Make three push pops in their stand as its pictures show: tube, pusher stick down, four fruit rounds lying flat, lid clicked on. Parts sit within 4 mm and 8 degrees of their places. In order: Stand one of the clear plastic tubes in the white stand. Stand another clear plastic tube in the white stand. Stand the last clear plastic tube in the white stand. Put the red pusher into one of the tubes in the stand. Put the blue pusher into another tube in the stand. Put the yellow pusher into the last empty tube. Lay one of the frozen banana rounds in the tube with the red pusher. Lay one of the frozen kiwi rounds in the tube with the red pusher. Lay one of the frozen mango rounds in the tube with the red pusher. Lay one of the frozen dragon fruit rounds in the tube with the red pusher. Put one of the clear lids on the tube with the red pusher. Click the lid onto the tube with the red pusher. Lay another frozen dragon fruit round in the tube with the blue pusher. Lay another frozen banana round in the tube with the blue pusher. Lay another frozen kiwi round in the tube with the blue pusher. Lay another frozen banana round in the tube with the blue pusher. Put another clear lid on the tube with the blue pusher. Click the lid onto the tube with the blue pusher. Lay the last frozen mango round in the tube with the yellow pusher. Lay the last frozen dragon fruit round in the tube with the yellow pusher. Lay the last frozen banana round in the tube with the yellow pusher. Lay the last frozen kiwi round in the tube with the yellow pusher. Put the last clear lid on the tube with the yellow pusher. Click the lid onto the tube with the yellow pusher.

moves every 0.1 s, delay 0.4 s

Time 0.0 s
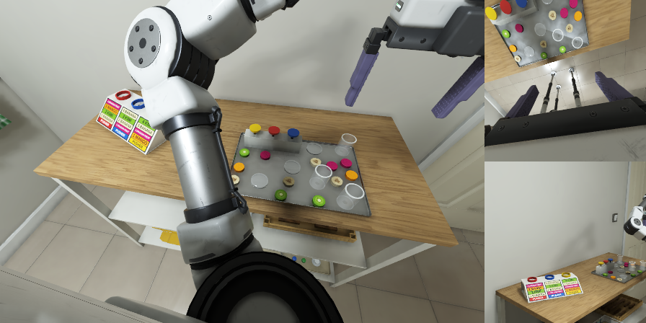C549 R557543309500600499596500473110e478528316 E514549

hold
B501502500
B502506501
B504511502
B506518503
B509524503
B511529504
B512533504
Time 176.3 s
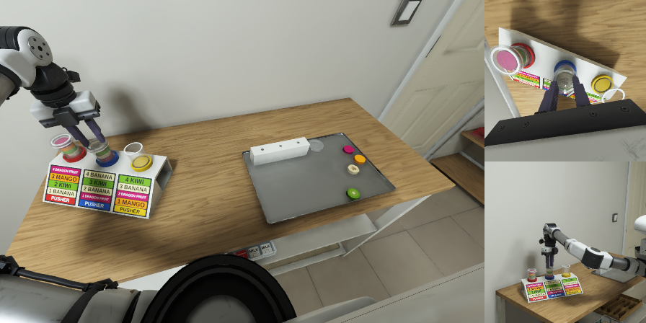C549 R402592347500600500592500539028e409556259 E485549

hold
hold
R502490501
R507481501500500500518
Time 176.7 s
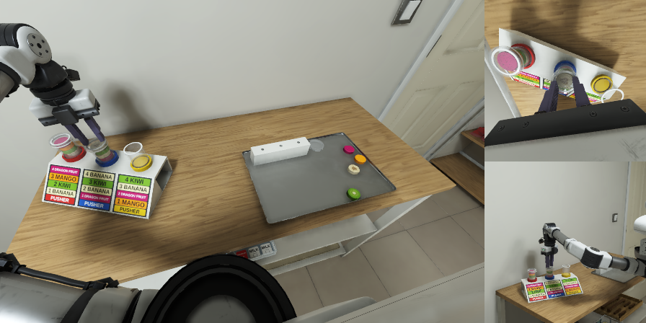C549 R402592348500600500592500539028e409555259 E485549

R524480502500498500500
R542487503500495500500
R554495504500493500500
R557499504500492500500
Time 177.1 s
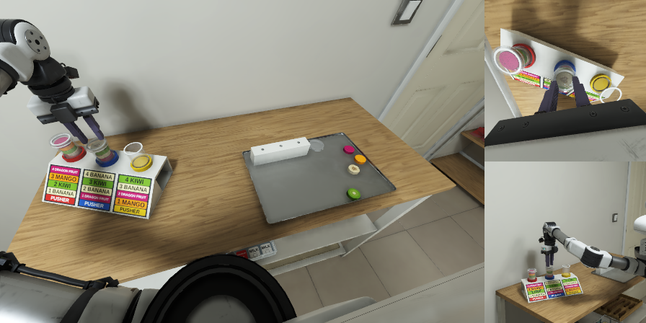C549 R403589348500600500592500539028e409554260 E485549

R557502504500492500500e505490507
R557503504500492499500e506489510
R558505504500492499500
R558505504500492499500
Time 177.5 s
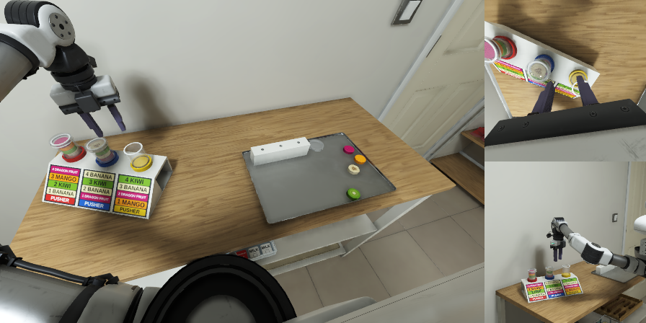C549 R421585348500600500589500545046e411550261 E485549

R558506504500492499500
R557507504500492500500
R557507504500492500500
R557508504500492499500e511498530
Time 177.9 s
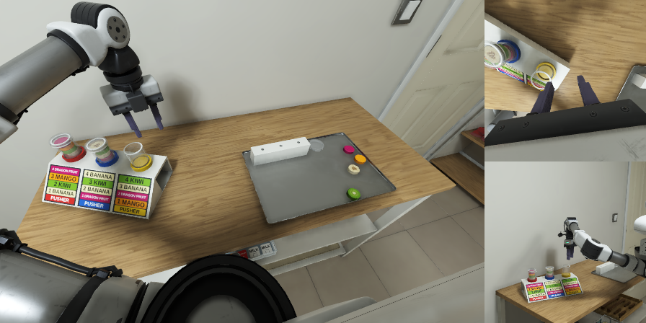C549 R445586349500600500583500556046e413546265 E485549

R557508504500492499500e511505534
R557508504500492499500e515502535
R556508504500492499500e518505538
R556509504500491500500e520508540
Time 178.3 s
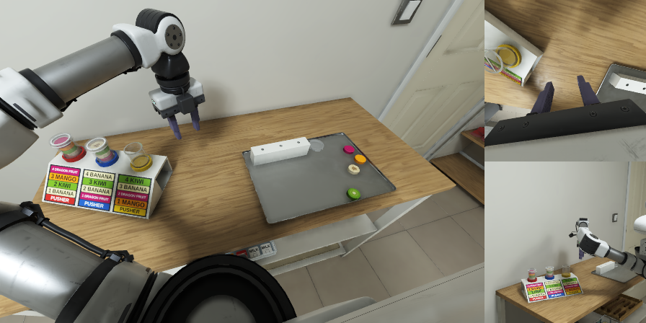C549 R469588350499600500576501565046e417542274 E485549

R557510504501492500500
R557509505501492499500
R557509504500492499500e529508539
R556510504500492499500e532512540
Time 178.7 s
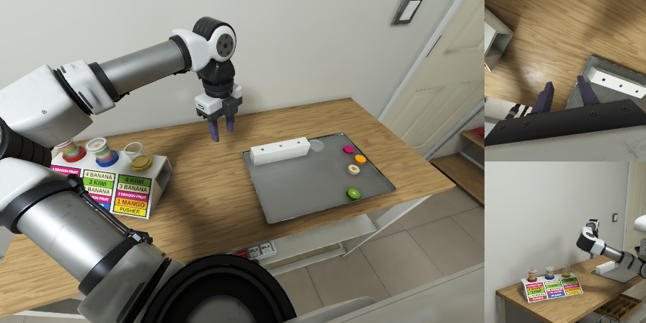C549 R493592351500600499568500573046e424543289 E485549

R557511504500492499500e537505536
R556510504501492500500e541498531
R556510503501492500500e543498528
R556511504500492499500e543508529
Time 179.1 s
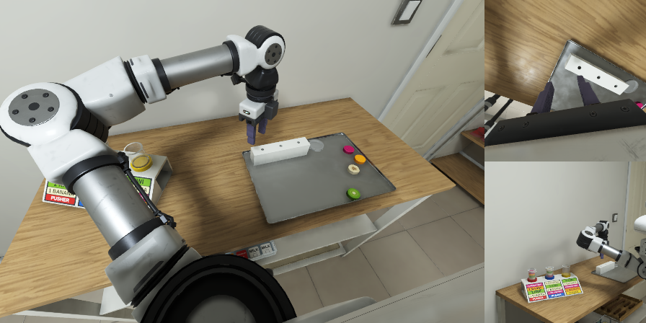C549 R513595352500600500560500580046e436545305 E485549

R556512505500492499500e544516529
R556512504500492499500e547515526
R556513504501492500500
R556513504501492500500
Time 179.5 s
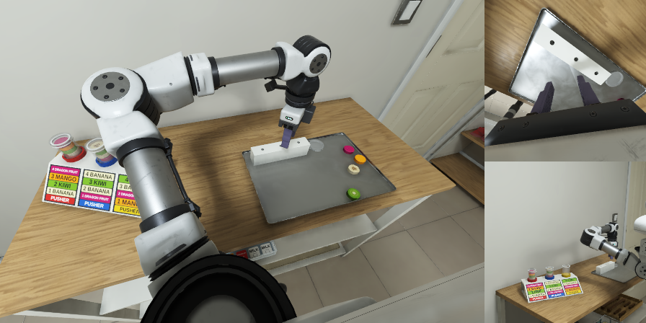C549 R540600353500600500549500587046e453546319 E485549

R556514504500492499500
R555514504500492499500
R555515504501492499500
R555517504501492499500
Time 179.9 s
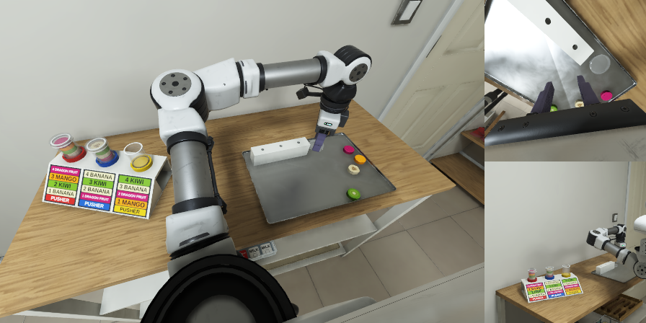C549 R561605354500600500539500592046e473551329 E485549

R552519504500492499500
R546520504500493499500
R534519503501495500500
R520517502
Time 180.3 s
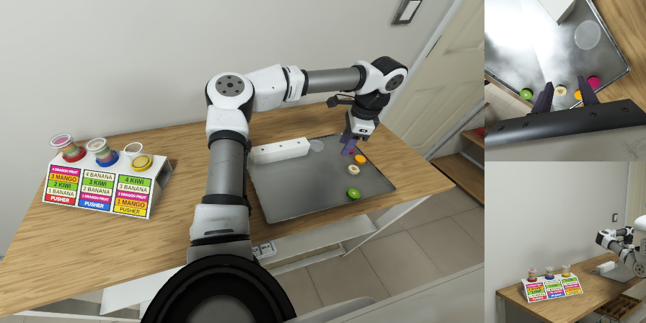C549 R584611355500600500528500596046e495554333 E485549

R509510501
R502504501500500499500
hold
hold
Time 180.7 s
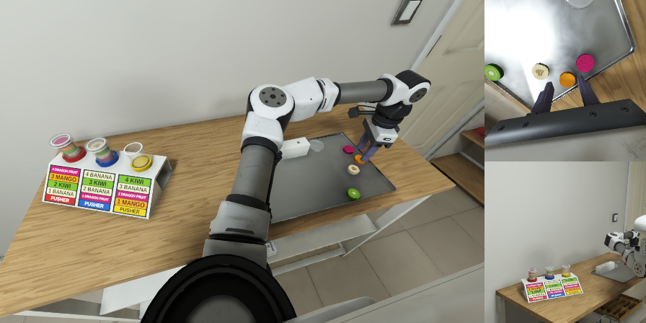C549 R604620355499600500518500598046e515560332 E485549

R500505501500500500497
R500509501
R499511501
R500509500
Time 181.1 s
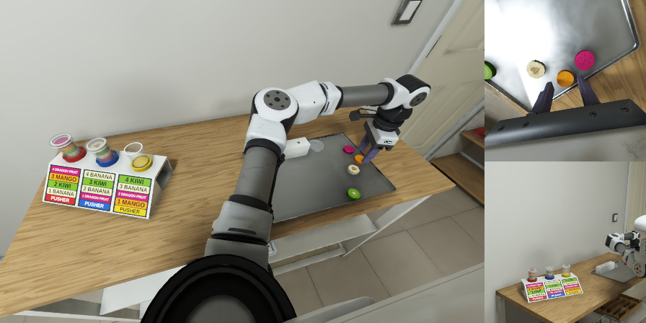C549 R605622355500600500518500598046e517561332 E485549

R500506500
R500503500500500500497
hold
R500500500500500500497
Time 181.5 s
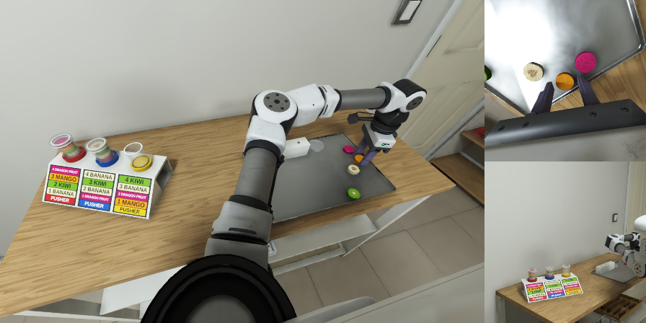C549 R605626356500600500518500598043e517563332 E485549

hold
R500500499500500500497
hold
R500500500500500500497
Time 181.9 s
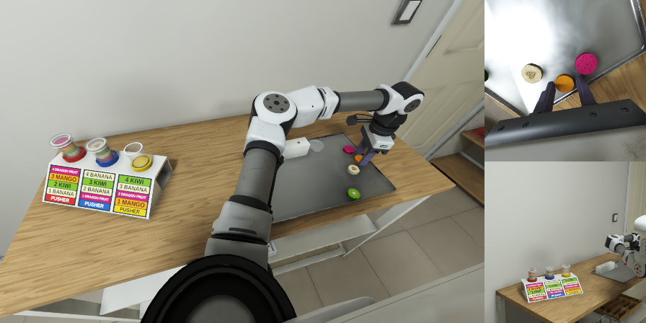C549 R605627356500600500518500598037e517563333 E485549

hold
R500498500500500500497
R498489500
R494479499
R480472498
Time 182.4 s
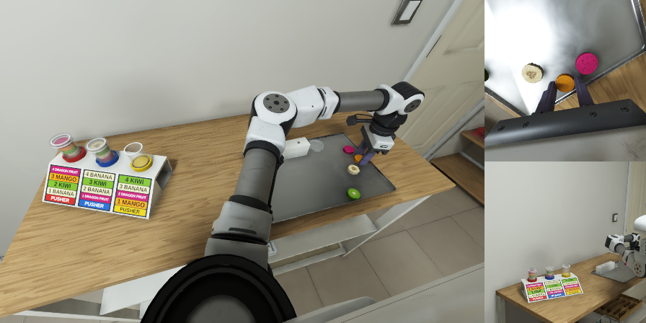C549 R605627356500600500518500598034e517563333 E485549

R465470497
R453472495
R449476494
R447480494
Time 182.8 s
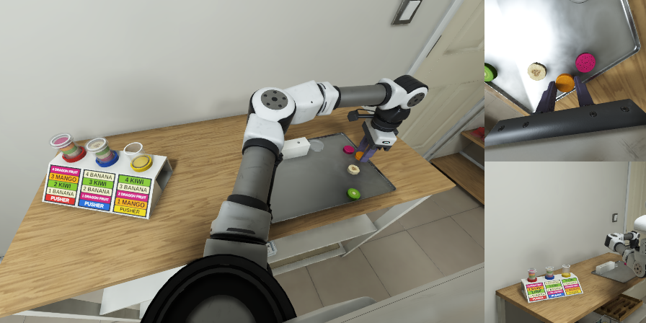C549 R604623355500600500518500598034e516561332 E485549

R446482494
R445483494
R445484494
R445485494
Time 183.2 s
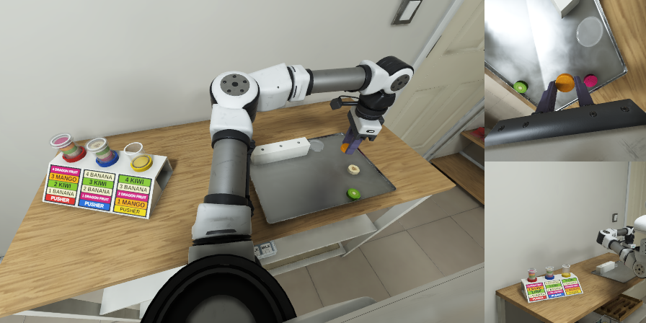C549 R584610354501600501518499598034e498553333 E485549

R444486494
R444487494
R444488494499500501500
R444488494
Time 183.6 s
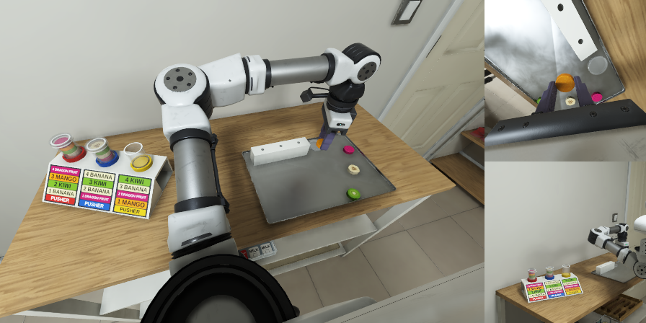C549 R564604352501600501518499598034e476548329 E485549

R444488494
R444489494
R444490494
R444491494
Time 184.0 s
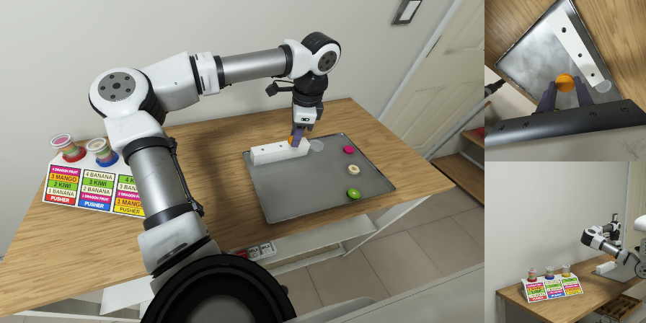C549 R538597350501600500518500598034e455546320 E485549

R444491494
R444491494
R444491494
R443492494
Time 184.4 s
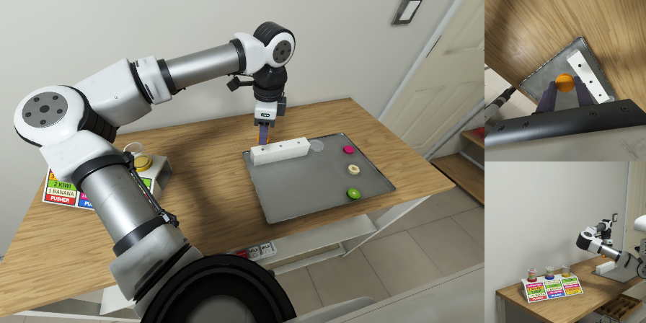C549 R515593348501600500518500598034e437547307 E485549

R443493494500500501500
R444494494e483495459
R444494494e487491459
R443494493e488498463
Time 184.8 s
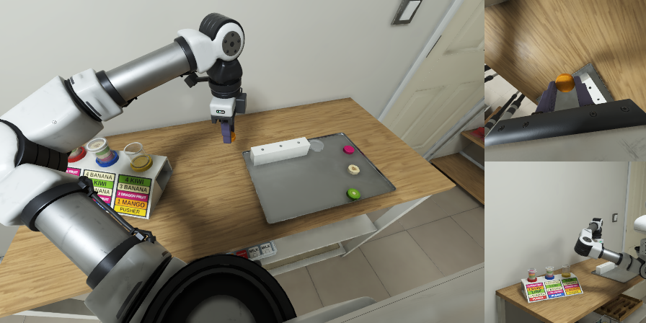C549 R491589347501600500518500598034e423550292 E485549

R443495494e489504468
R443497494e494494467
R444499494e496494469
R446501494e496500475
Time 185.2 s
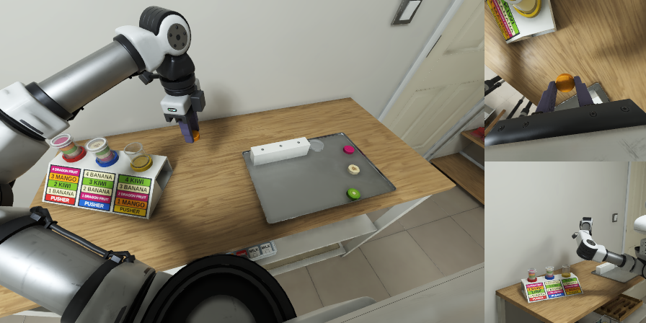C549 R470586345500600500518500598034e415550276 E485549

R450505495e495508482
R463509496
R477511497
R490508499
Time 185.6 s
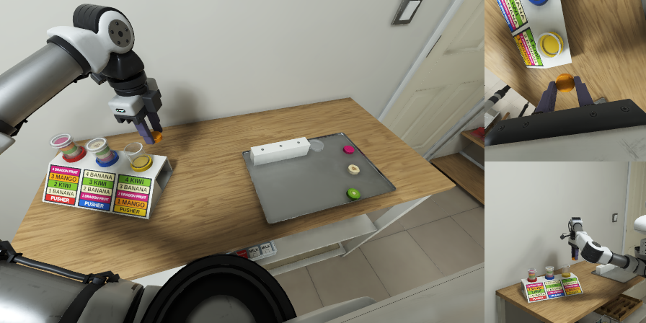C549 R443585343501600500518500598034e411549262 E485549

hold
hold
hold
R500504500e500499499
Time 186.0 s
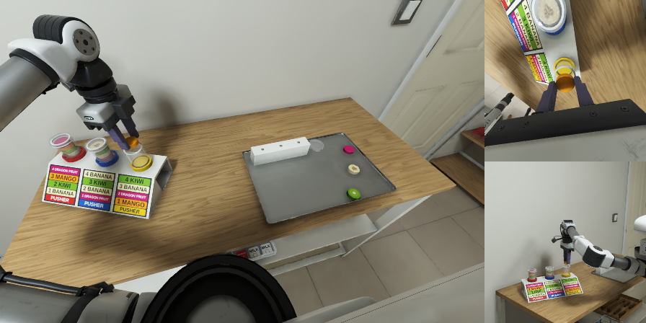C549 R430588342501600500518500598034e409552256 E485549

R500508500e501495498
R500510500e502493497
R500508500500500500512e502493497
R500505500
hold
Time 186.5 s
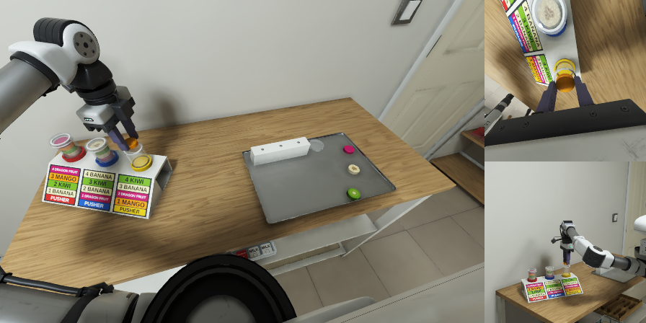C549 R430590342500600500518500598034e409553256 E485549

hold
hold
hold
hold
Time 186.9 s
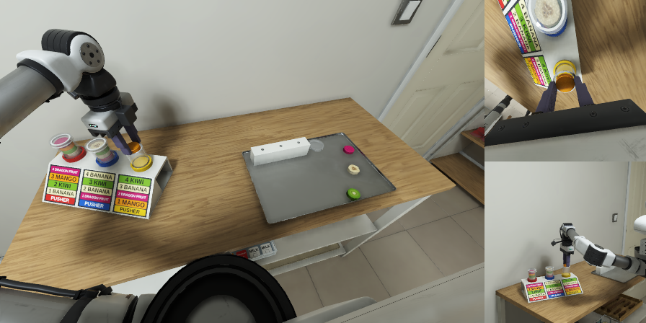C549 R430593342500600500518500598034e410551254 E485549

hold
R501491500
R506482501
R523481504
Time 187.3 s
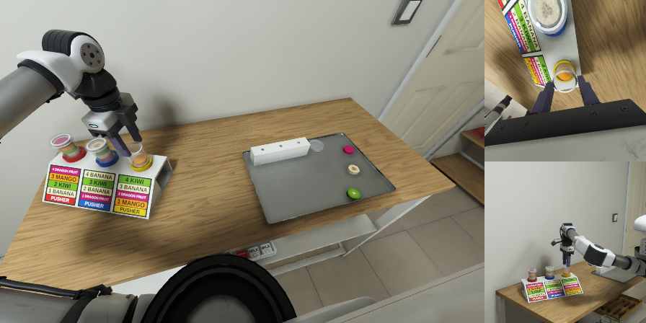C549 R430593342500600500518500598046e410551254 E485549

R540487507
R551494510
R555498510
R555502510
